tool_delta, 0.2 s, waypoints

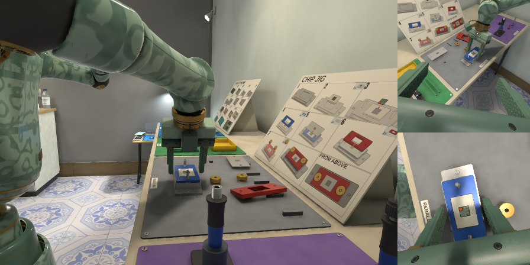R -26 185 544, -5 94 35, 99 0 13, 60. L -230 -60 771, 68 50 -54, -69 21 -69, 110. Camera 220, 0 18 98, 100 -2 0

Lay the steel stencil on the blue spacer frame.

R504500493
